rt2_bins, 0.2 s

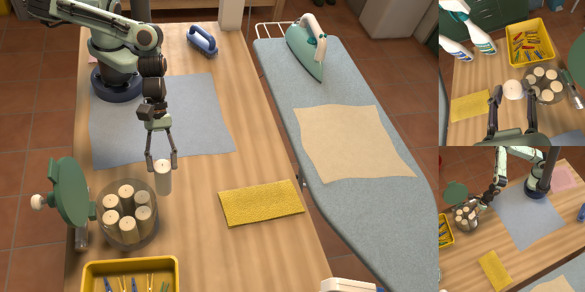R 278 433 1122, 47 47 -75, 71 -71 0, 37. Camera 582 721 1741, -54 -28 -80, -56 83 9

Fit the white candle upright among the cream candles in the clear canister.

0 132 126 128 128 128 128 255
